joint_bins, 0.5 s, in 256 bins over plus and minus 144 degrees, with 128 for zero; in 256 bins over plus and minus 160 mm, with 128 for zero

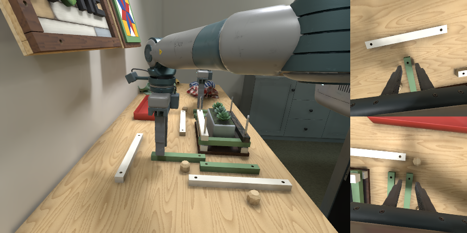R joints 96 51 -101 115 -89 83 -112, 545 -266 848, 0 0 -100, -7 -100 0, 40. L joints 93 27 -98 82 93 -83 51, 691 150 842, 0 0 -100, -6 -100 0, 40. Torso joints 610. Base. Camera 644 652 1127, 2 -94 -35, -100 -3 3

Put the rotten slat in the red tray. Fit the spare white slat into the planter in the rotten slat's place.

136 122 130 131 137 131 174 80 128 126 129 122 129 126 96 80 128 128 128 128
